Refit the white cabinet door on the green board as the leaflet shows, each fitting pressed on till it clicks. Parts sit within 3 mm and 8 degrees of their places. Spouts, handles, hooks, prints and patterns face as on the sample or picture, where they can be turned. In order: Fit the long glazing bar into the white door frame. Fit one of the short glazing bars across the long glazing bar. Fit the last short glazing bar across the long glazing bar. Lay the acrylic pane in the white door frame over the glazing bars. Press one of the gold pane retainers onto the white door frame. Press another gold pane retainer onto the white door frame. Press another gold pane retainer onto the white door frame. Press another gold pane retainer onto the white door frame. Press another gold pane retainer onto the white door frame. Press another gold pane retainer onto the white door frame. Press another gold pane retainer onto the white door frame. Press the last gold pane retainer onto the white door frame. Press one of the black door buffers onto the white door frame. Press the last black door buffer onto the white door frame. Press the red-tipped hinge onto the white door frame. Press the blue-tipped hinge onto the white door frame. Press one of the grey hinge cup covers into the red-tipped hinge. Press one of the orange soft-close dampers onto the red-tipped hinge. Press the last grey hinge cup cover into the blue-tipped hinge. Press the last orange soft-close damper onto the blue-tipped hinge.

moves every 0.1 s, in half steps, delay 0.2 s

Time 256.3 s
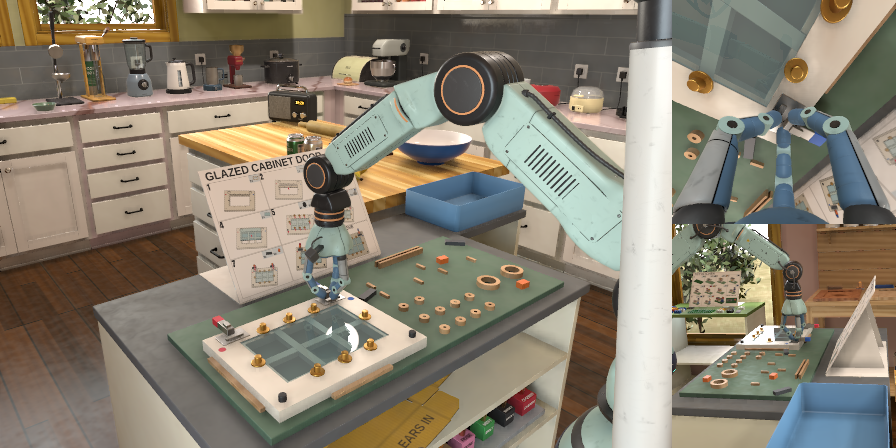C520 R498631505501600497436503577011t500489645i513507646m486507646e552523459

R499540502i488493494m513494494
R497540505
R497538505
R497524505
R499510504499500498500t500504499i491495495m510495495
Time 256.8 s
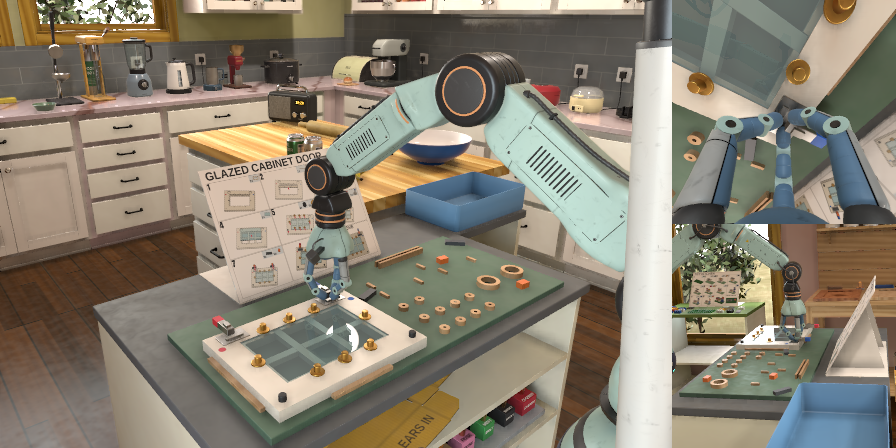C520 R498632504501600497436503577010t500490643i513507645m487507645e552524459

R499502502t500502500i497499499m503498499
R499496502t500499499i501501500m499501500
R499496502t500497499i502503500m498502500
R499496502t500495500i504503500m496503500
Rt500490502i508506500m493506500
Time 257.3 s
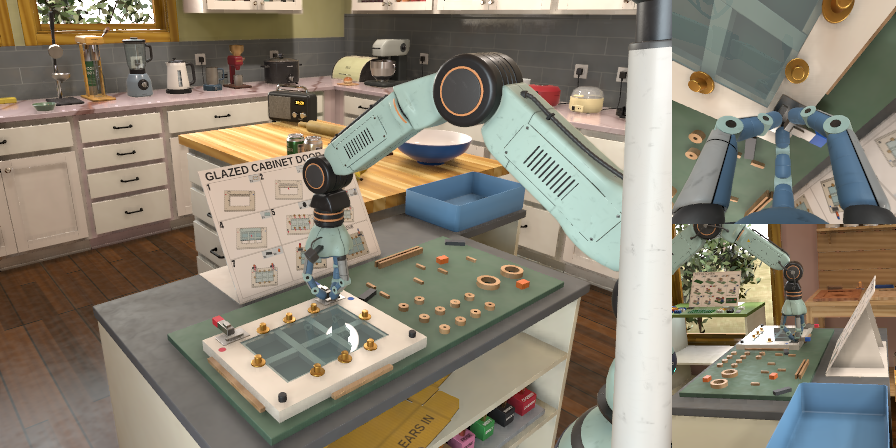C520 R498631505502600496436504577014t500488643i515507646m485507646e552524459

R500498500t500490503i508506501m494505501
Rt500492503i505504501
Rt500495502
R500500500t500497501m499501500
hold
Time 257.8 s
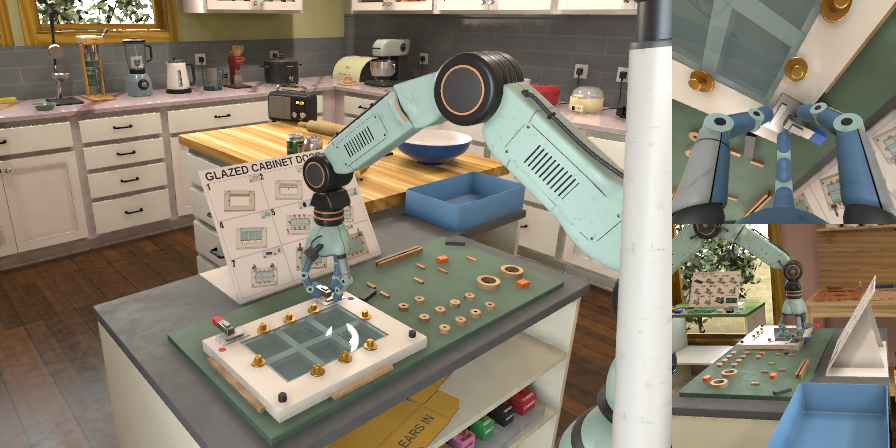C520 R498631505501600497436503577035t500475647i522513647m478513646e552523459

hold
R500484500
R502466501
R507450504501494502500
R518444512501486502500
R547462529501480502500t500504499i495497499m504498499
R572488545502474501500t500502500i498499500m502499500
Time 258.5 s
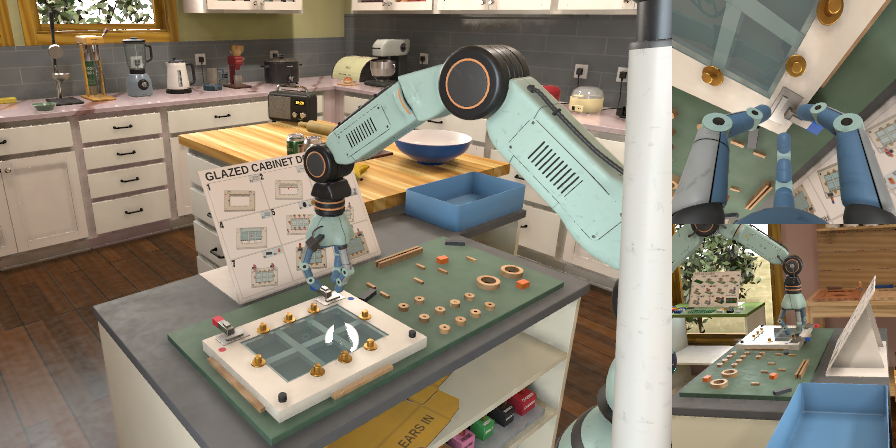C520 R499623505501600497433503575035t500475647i522513647m478513646e556518457

R575524546502474501500t500504499i495497498m504497499
R559550536502476499500t500499500i501500500m499501500
R538552525502480499500m499500501
R521538515502486499500t500499501i502501501
R510520506
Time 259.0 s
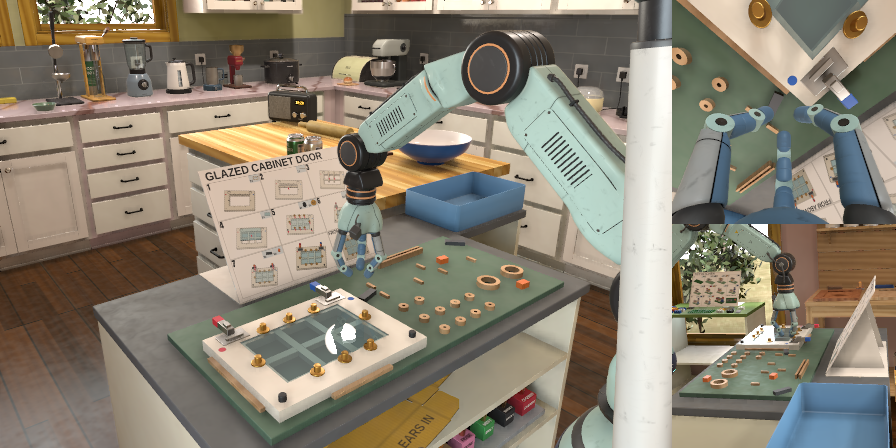C520 R515626515500600499419500558029t500477646i519511646m480511646e562517461

R504506501
hold
hold
R498506501
R499512502501500502500
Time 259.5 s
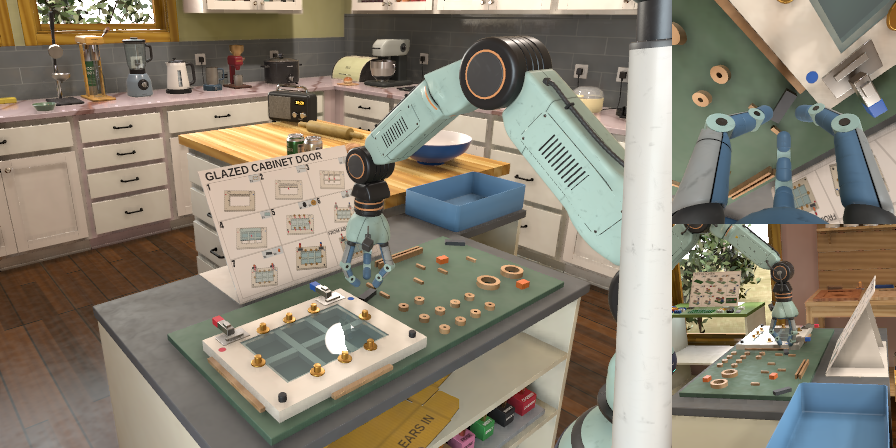C520 R517629517500600499416500555031t500477647i521511646m479512647e562518462

R499520502
R500524500
R500524500
R500522500t500506500i496498500m505498500
R500516500
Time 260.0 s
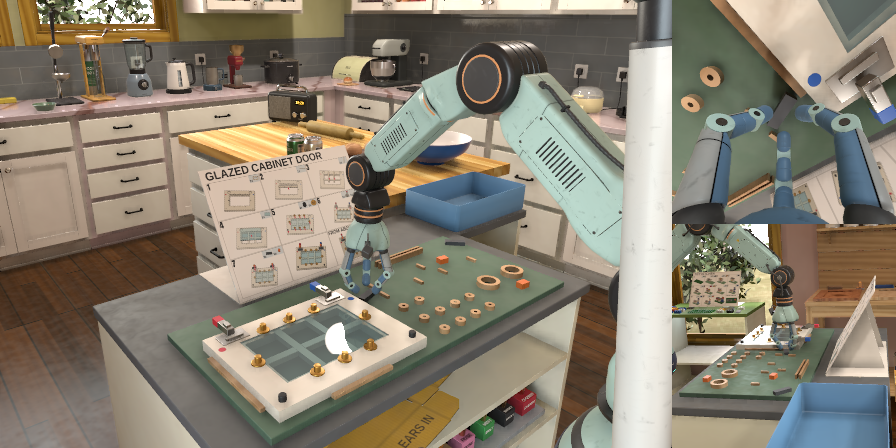C520 R516635517499600499416499555031t500477647i521511646m479512647e561520464

R500508500t500506500i496498500m505497500
Rt500500499i496498500m505497499
Rt500502499i499499500m502498499
Rt500503499i499499499
hold
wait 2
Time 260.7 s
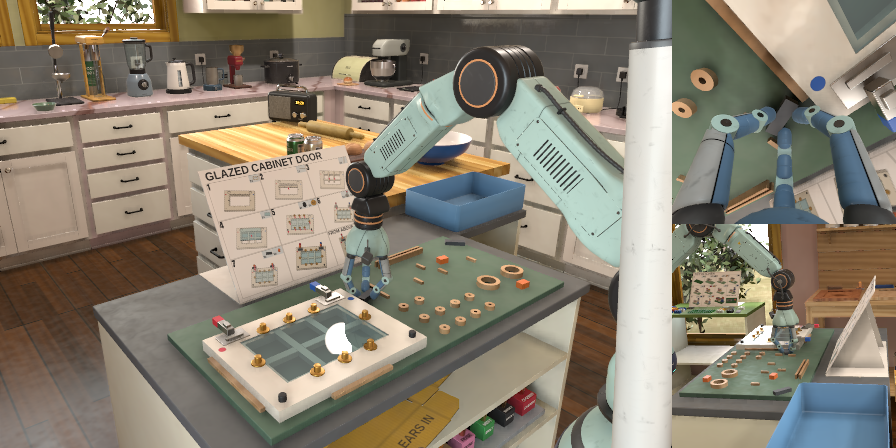C520 R516637517499600499416499555022t500481647i516510646m484510647e561521465

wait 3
R500486500
R500470500
R499454498500502500500
R492446494498504501500
R469444477498506501500
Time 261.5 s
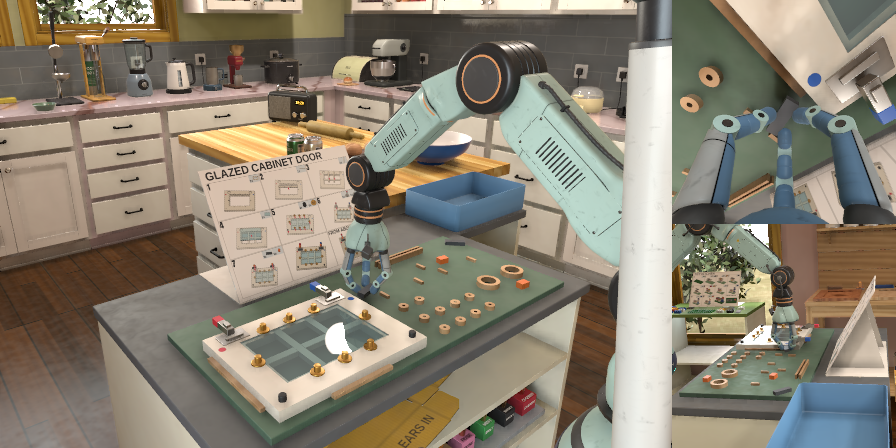C520 R516631517499600500417499555022t500481647i516510646m484510647e562519463

R445452457500508500500
R428474441499510498500
R420492432499510498500
R418500433500510500500
R418500433501508502500
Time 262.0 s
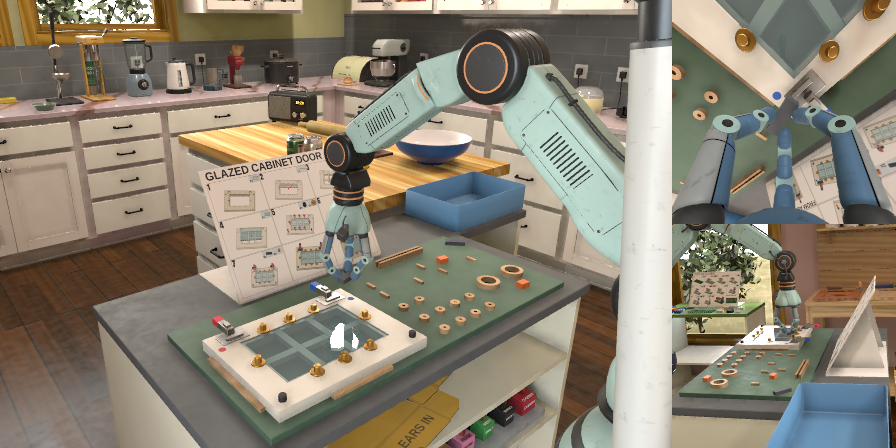C520 R502621505500600499421500561022t500481647i516510646m484510647e558516455

R418500433499508502500
R417500431498510501500
R418502433500510500500
R418500433500510500500
R420500432498510501500
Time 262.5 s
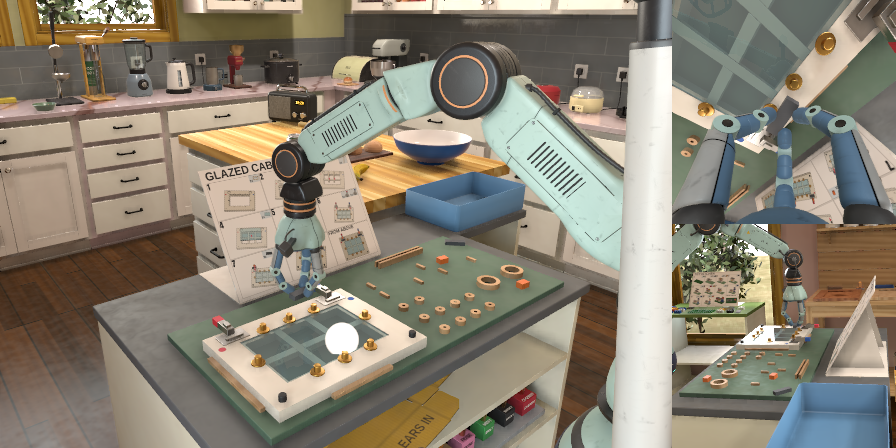C520 R479621487500600499427500568022t500481647i516510646m484510647e547521448

R420504434499510502500
R424514440501508502500
R434526445500508500500
R455530462498506501500
R473528478499504502500
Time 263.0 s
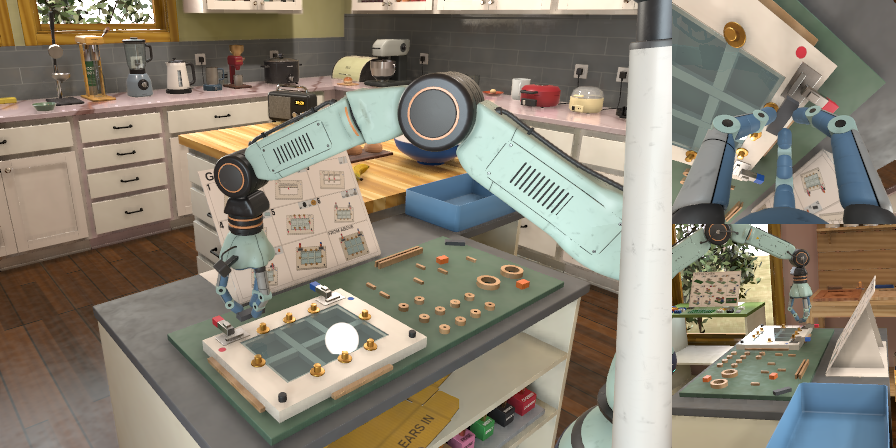C520 R459624470500600499433501574022t500481647i516510646m484510647e534532442

R490516492
hold
hold
hold
R501504502494500491500
R499508504488500485500
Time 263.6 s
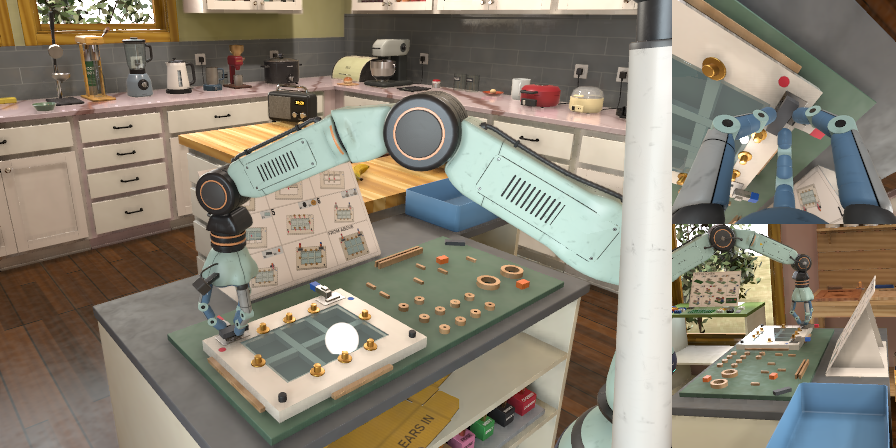C520 R455628467499600499434500575022t500481647i516510646m484510647e532535441

R497510505
R499510502497500497500
R501508498
R501508498
hold
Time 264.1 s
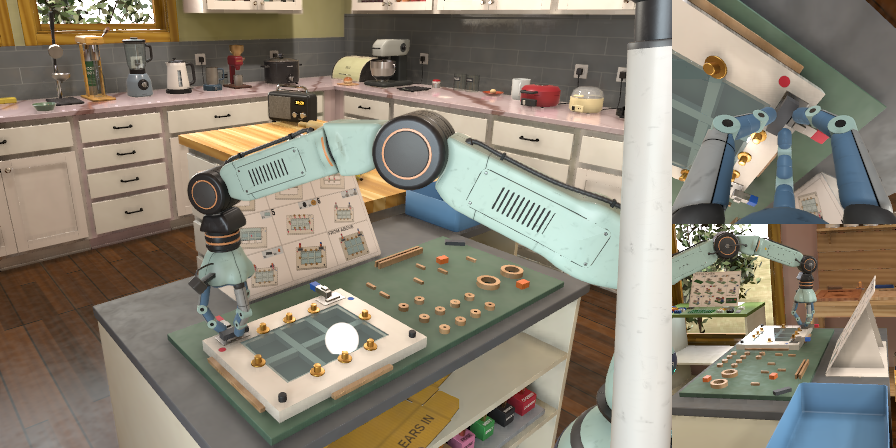C520 R455630468506600493435509575022t500481647i517511646m484510647e529543443

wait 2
Rt500501500m501499500
Rt500499500i499500500m500499500
Rt500498500i502501500m498501500
Rt500496500i504502500m496502500
Rt500493500i506503500m494503500
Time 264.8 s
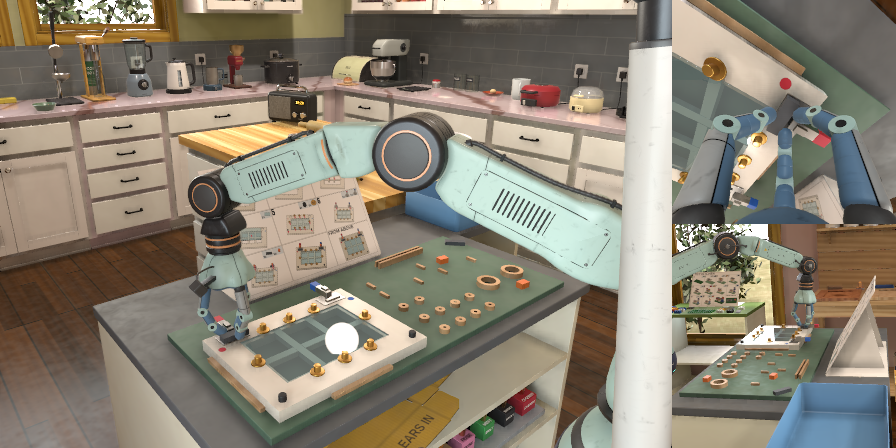C520 R455630468506600493435509575023t500480647i517511646m484511647e529543443

Rt500495499i506502500
Ri502500500m497501500
hold
Rm499499500
R500498500
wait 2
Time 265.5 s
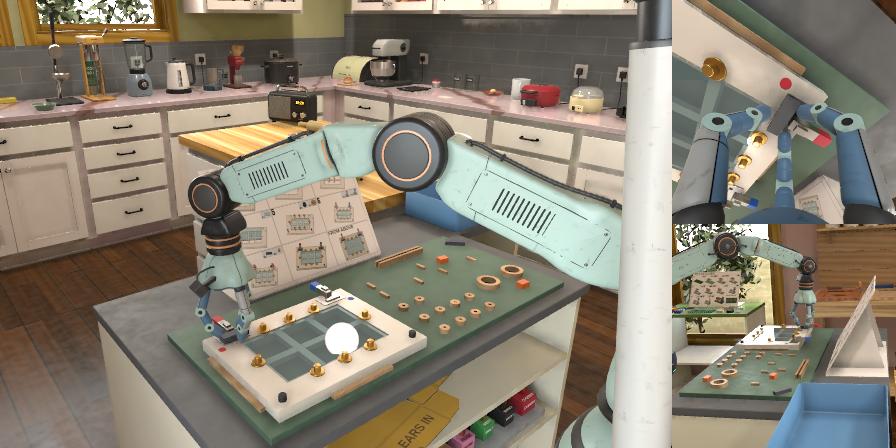C520 R455630468506600493435509575035t500474646i522513646m478513647e529543443

hold
R500490500
R500482500t500504500i496498500m505497499
R500482500506500507500
R501490498512500513500t500504500i496498500m505497500
R501494498511500510500t500504500i496498500m504498500
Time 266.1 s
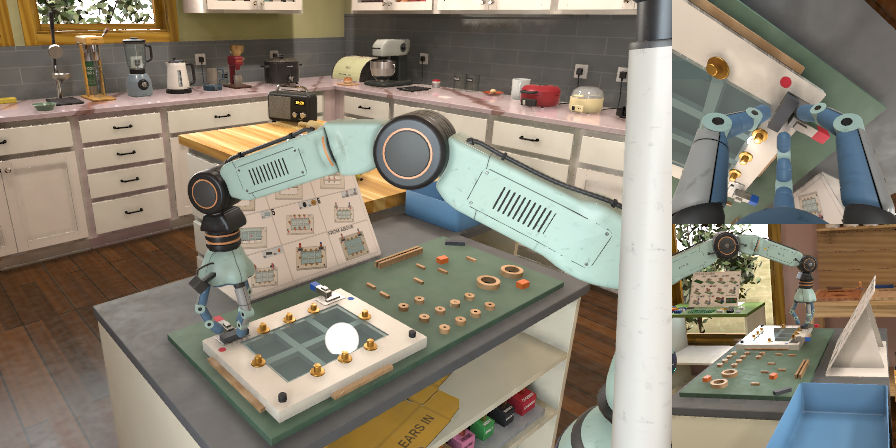C520 R455628468506600493435509575031t500476646i520512646m480511647e530540442

R501496498t500504500i496498500m504498500
Rt500504500i496498500m504498500
R499500498t500504500i496497500m504498500
Rt500504500i496497500m504498500
R499502498t500504500i496497500m504498500
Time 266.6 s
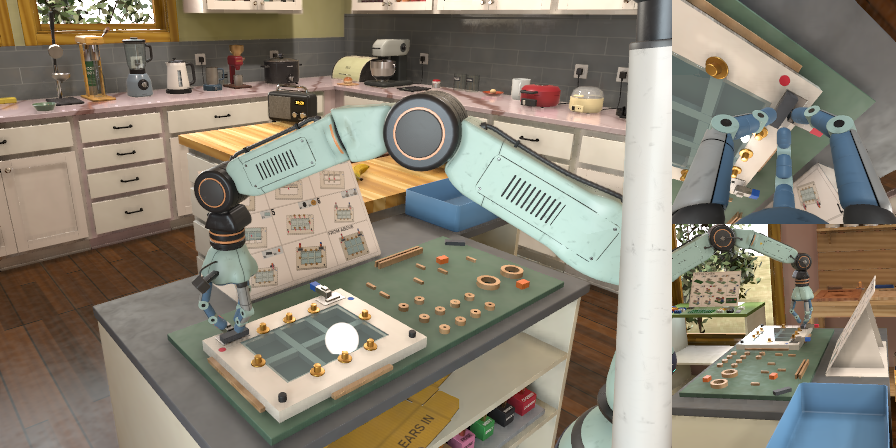C520 R455627467500600499434501575018t500483646i515509646m486508647e532535440

Rt500504500i496498500m504498500
R499504498t500504500i496498500m504497500
R499504498t500504500i496498500m504497500
R501506498t500504500i496497500m504497500
R500512500t500504500i496497500m504498500
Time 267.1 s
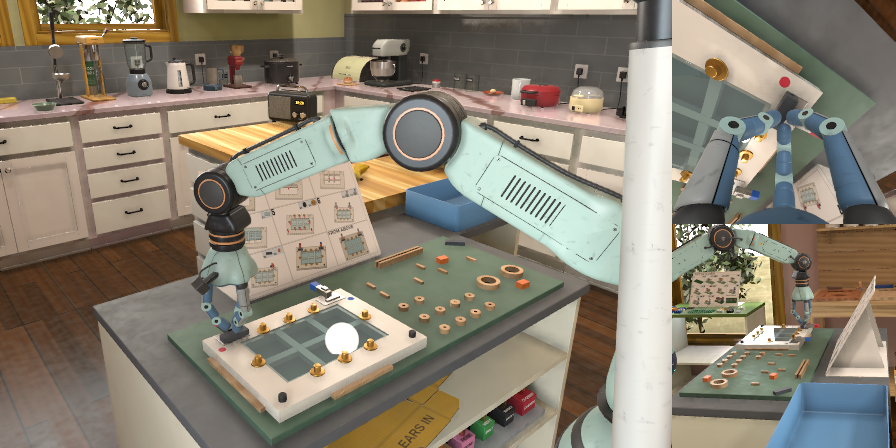C520 R455627467500600499434501575005t500489646i509505647m492505647e532535440

R500520500t500505500i496498500
R500526500t500504500i498499499m502500499
R501532498t500504497i494497496m507497496
R500534500t500506496i491496495m509496495
R500530500t500505497
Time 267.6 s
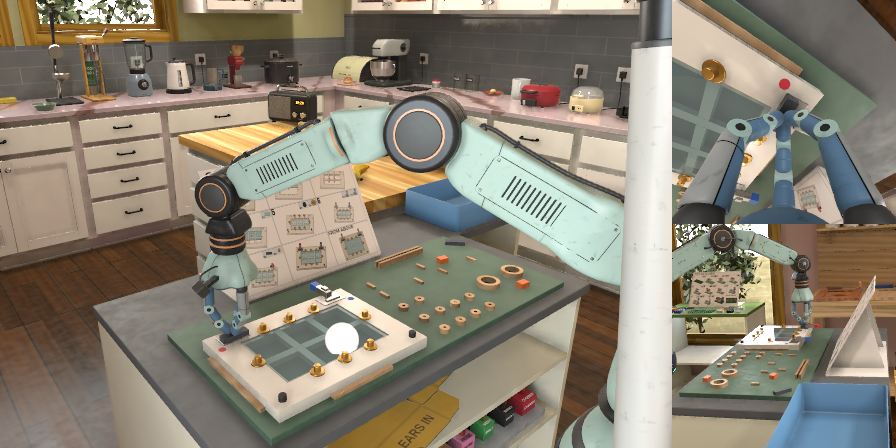C520 R455629467499600500434500575000t500492647i507504647m493504647e531536440

R500518500t500503498i495498497m505498497
R500502500t500498499i502501499m498502499
R500482500t500494500i506504500m494504500
R500464500i506504501m494504501
R502470499t500496501m495503501
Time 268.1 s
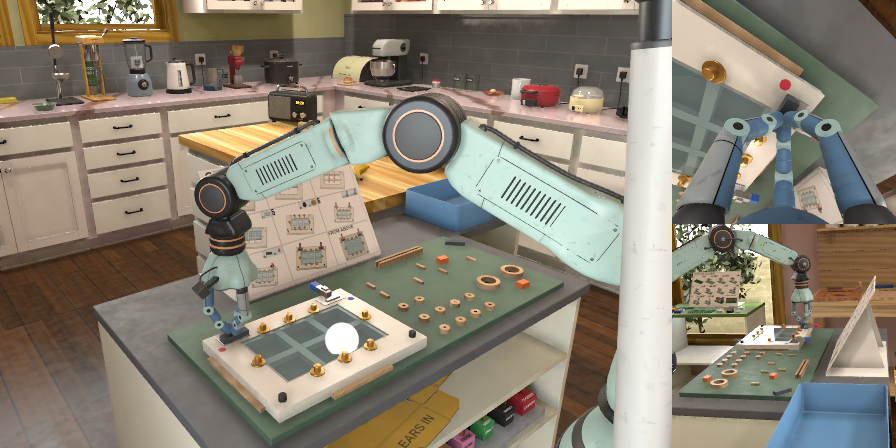C520 R455629467500600499434501575001t500490646i508504646m493504646e532535440

hold
R500500500
hold
R502500501501498502500t500494500i505503500m495503500
R513498511501494502500t500489500i509505500m491505500
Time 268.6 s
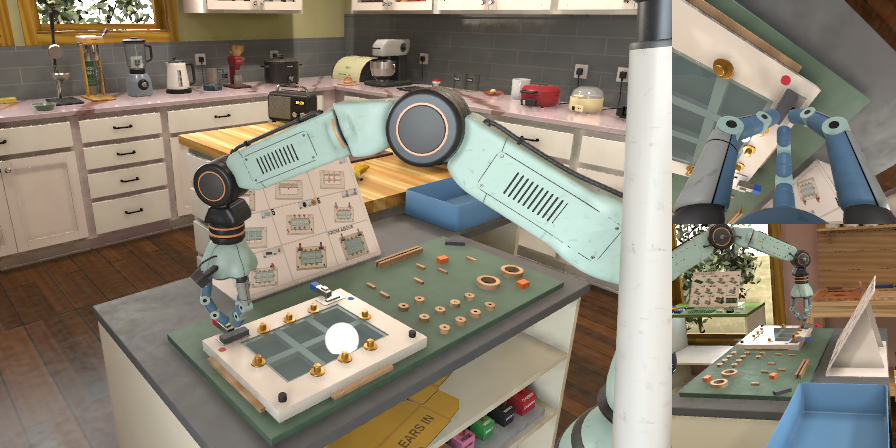C520 R455624467500600499434501575013t500486647i513507647m487507647e533534440

R528494526500490500500
R549492545500482500500
R568492560500476500500
R579492570500472500500
R581496571499472498500
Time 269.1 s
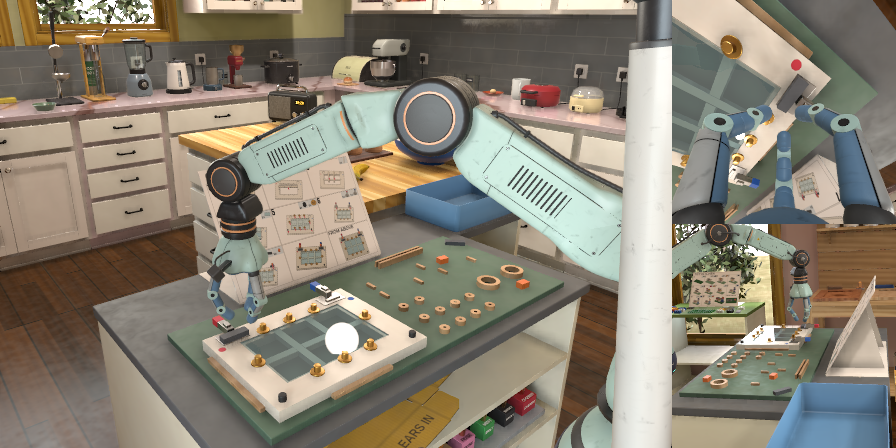C520 R463623474499600500427500568033t500475647i521512647m479512647e539527444

R581498571499472498500
R581500571502472499500
R584500573502472499500
R581498571499470498500
R581500571499470498500
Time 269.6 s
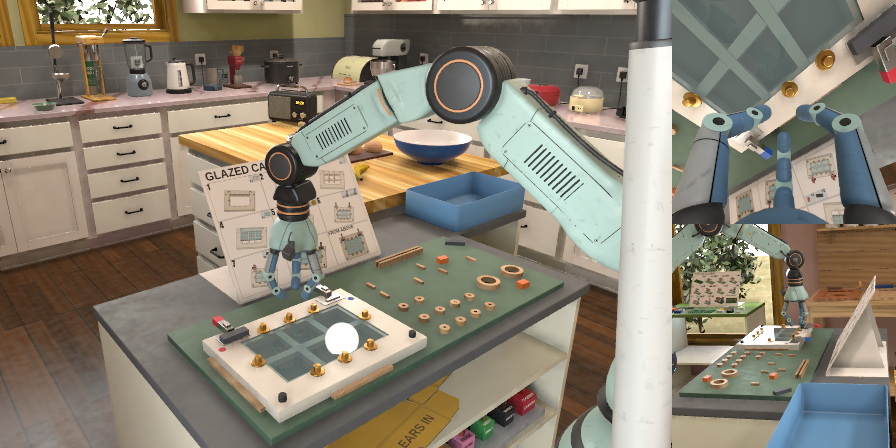C520 R485622493499600500411499546034t500475647i521512647m479512647e551519452

R582502573502472499500
R581500571502472499500
R581498569501470498500
R581500571501472498500
R581500571500472500500
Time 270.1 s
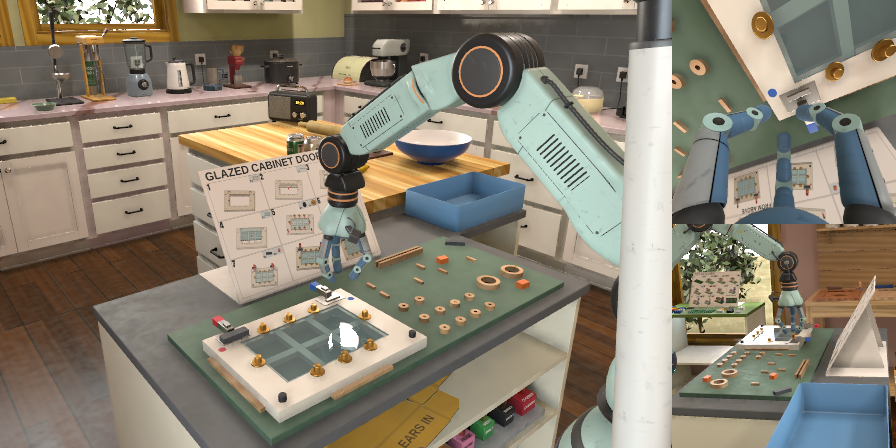C520 R508622512499600499402499521034t500475647i521512647m479512647e561516459

R581500571500470500500
R581500571502470499500
R581500571501472498500
R581500571501472498500
R581502571502472499500
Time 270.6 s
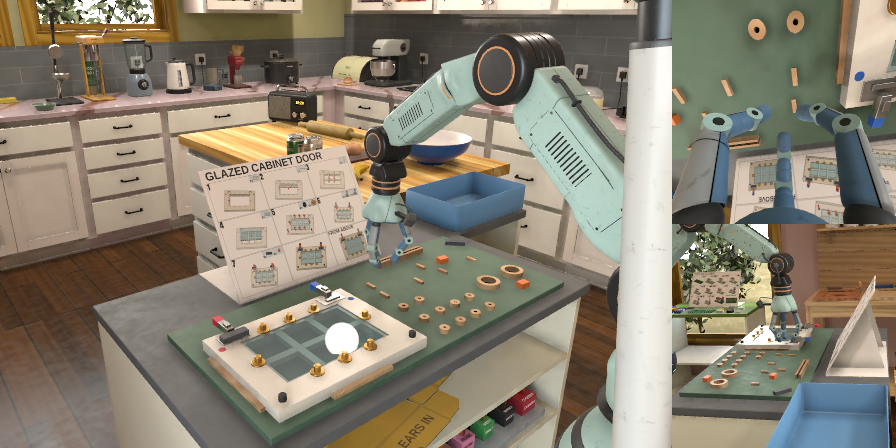C520 R530622531499600499400499493034t500475647i521512647m479512647e570518468

R583502571500472500500
R581506571500470500500
R579516570502470499500
R575530565502472499500
R567538557501474498500
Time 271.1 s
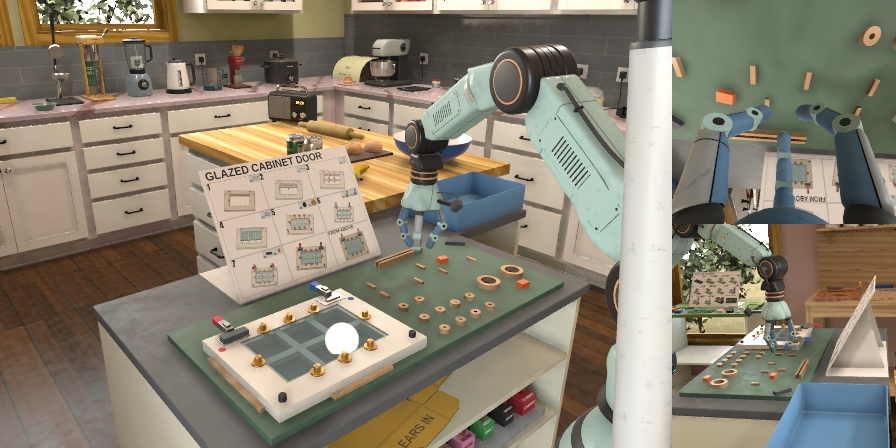C520 R552623551498600499406498466034t500475647i521512647m479512647e580525479

R551534542501480498500
R530524527502488499500
R514510513
R505504503500498500500
hold
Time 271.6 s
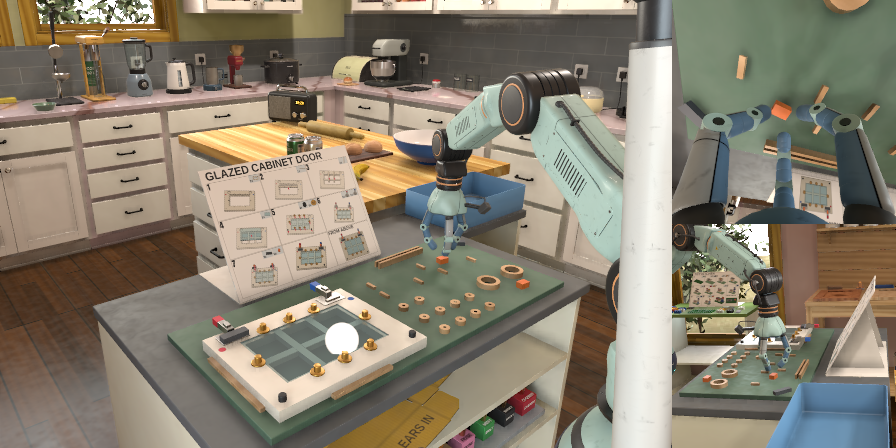C520 R565631562499600499413499450034t500475647i521512647m479512647e584533486

hold
R499510502
R497520505
R499526504
R501526502t500506500i494497500m505497500
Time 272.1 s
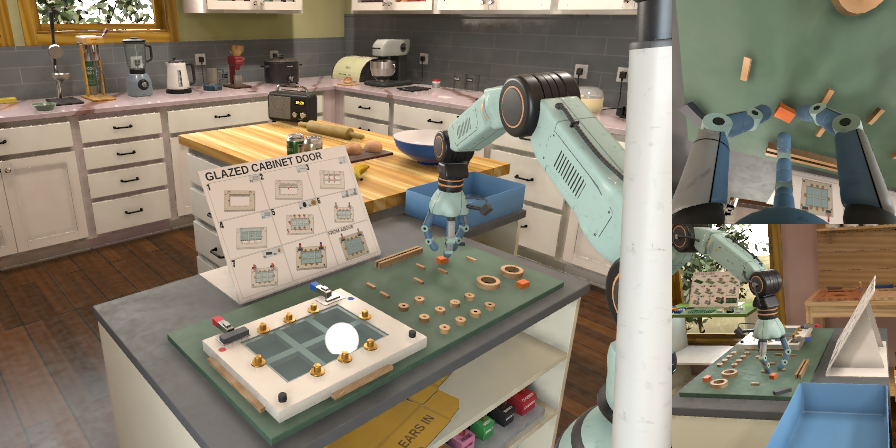C520 R566632563499600499414499450034t500475647i521512647m479512647e584535487

R500518500t500512500i490494500m510494500
Rt500509500i492496500m508496500
R500502500t500504499i494497498m506497498
R500502500t500504498i492496496m507496496
hold
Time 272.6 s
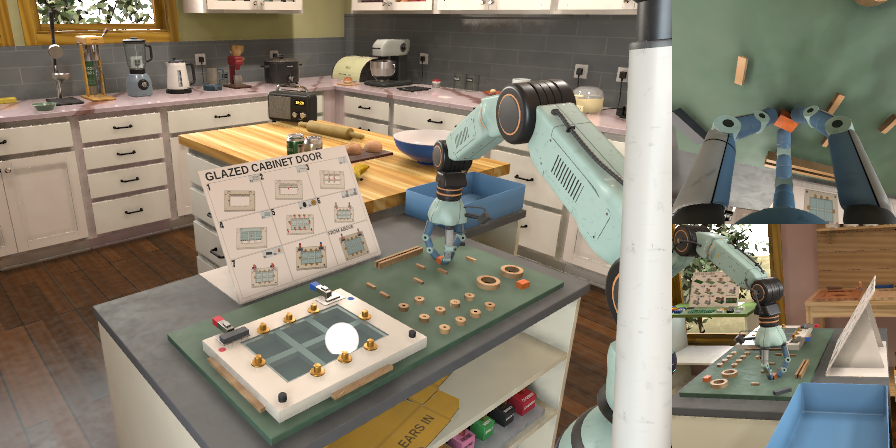C520 R565636563499600499414499450018t500484647i515508647m485509647e584536488

Rt500504498i493497497
hold
hold
Rm507498497
hold
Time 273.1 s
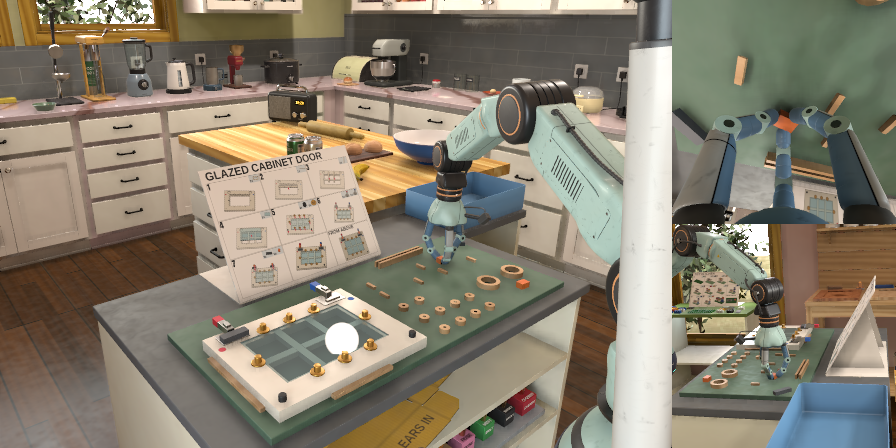C520 R565637563499600499414499450016t500484646i514508647m485508646e584537488

hold
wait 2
R500484500
R500466500499502498500
R497450497499506498500
R487446489500512500500
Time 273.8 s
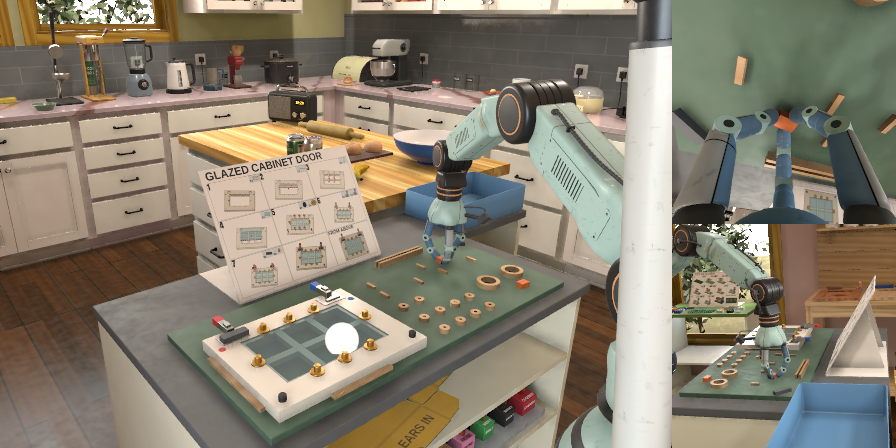C520 R565634563499600499414499450016t500484646i514508647m485508646e584535487

R460456467500520500500
R432468446498526501500
R418480433498528501500
R415490430500528500500
R415496430500528500500
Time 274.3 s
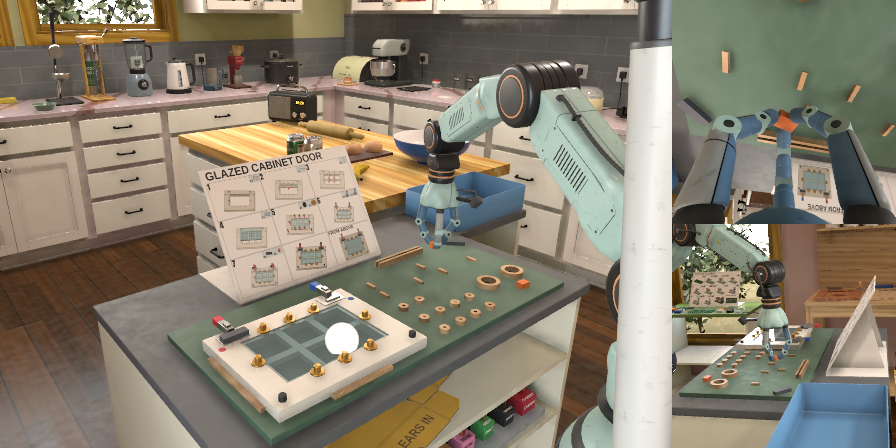C520 R555623555499600499406499465016t500484646i514508647m485508646e579525479

R415498430500528500500
R415500432498528501500
R413500430499528502500
R415500432501528502500
R415500430500530500500
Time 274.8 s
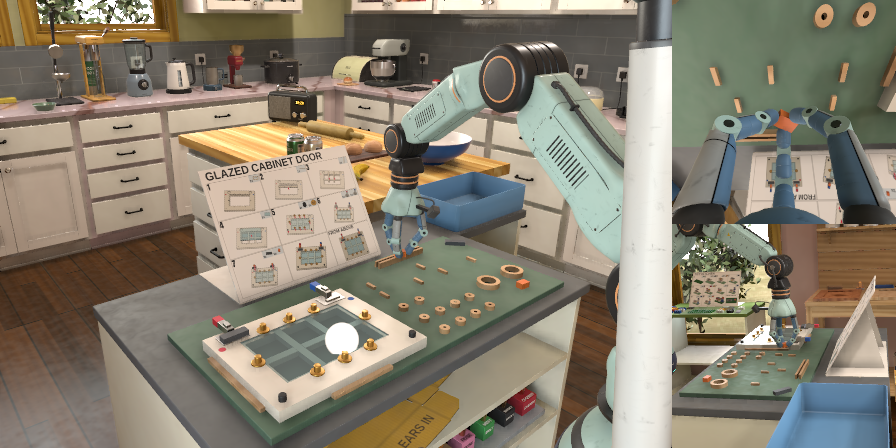C520 R532622536500600499400500491016t500484646i514508647m485508646e569520469

R415500430498530501500
R415500432498528501500
R415500432498528501500
R415500430499530502500
R415500430501530502500
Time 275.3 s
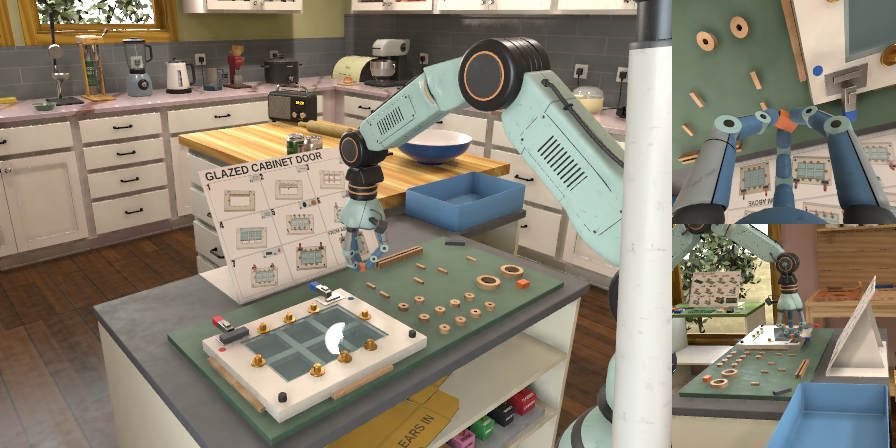C520 R509622517500600499402500518016t500484646i514508647m485508646e559519461

R417500431500528500500
R415500430498528501500
R415500430499528502500
R415500430501530502500
R417502431500528500500
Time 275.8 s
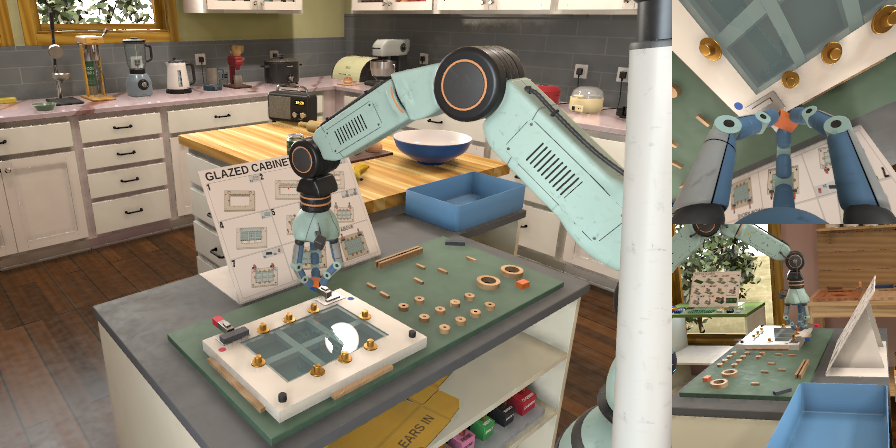C520 R486622498500600499410500544016t500484646i514508647m485508646e548523453

R417502429498528501500
R415504430499530502500
R420506432501528502500
R428508439500524500500
R444508453500520500500
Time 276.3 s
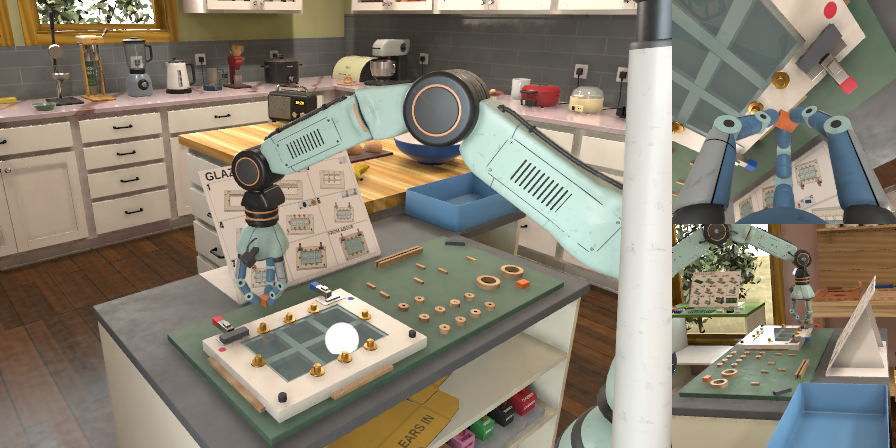C520 R463623479500600499425500566016t500484646i514508647m485508646e536532445

R463508471501514502500
R482504486499506502500
hold
Rt500503499i492498496m506497497
hold
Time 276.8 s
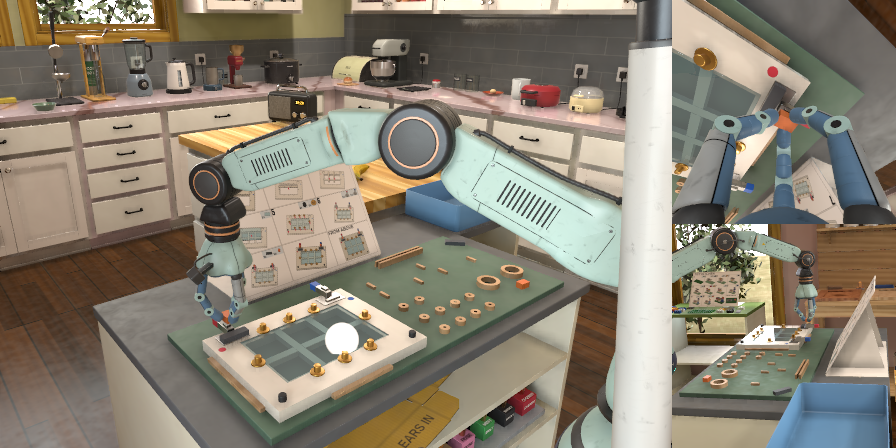C520 R452624470500600499435500576016t500484646i514508647m485508646e530539442

hold
R498504501502500501500
R498506501503500503500
R498508501
R501508502
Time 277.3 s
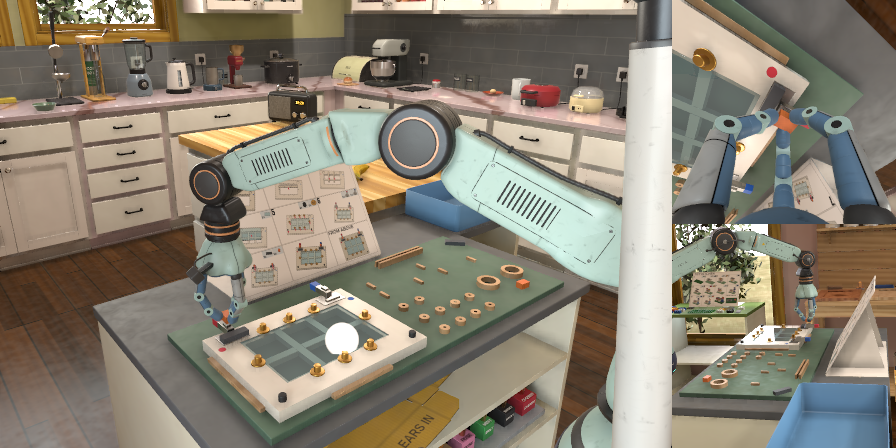C520 R452625471499600500435499576016t500484646i514508646m485507646e531538441

R501510502i494497497m507498497
R500508500
hold
R500502500
hold
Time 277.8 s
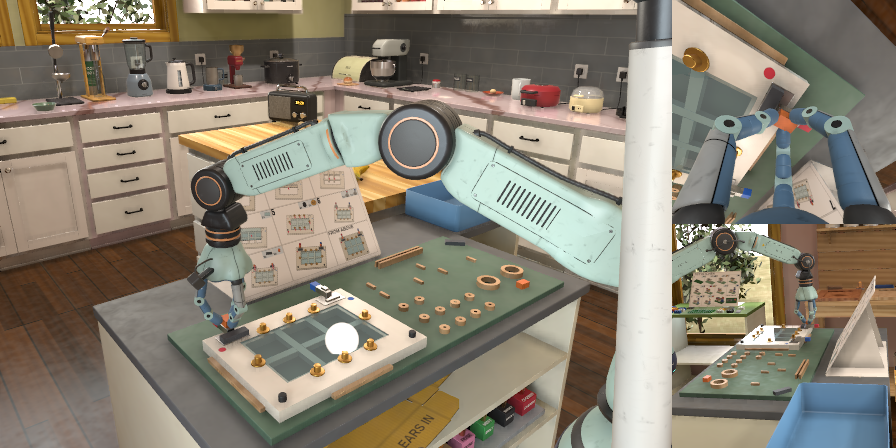C520 R452627471498600500434499576016t500484646i514508646m485508646e530539442

hold
Rt500502499i495498498m505499498
Rt500501499i498499499m502500499
R500498500t500499500i501501500m499501500
Rt500497500i503502500m497501500
Rt500496500i503502500m497502500
hold
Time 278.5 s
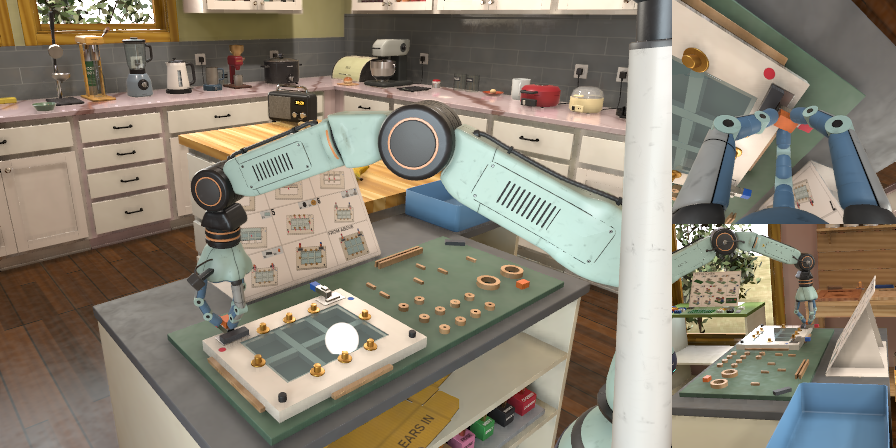C520 R452627471498600500434499576020t500483646i516509646m483509646e530539442

Rt500497500i502501500
hold
Ri501501500
Rm500501500
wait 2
R500488500
R500478500t500504501i496498500m504498500
R500478500499500498500
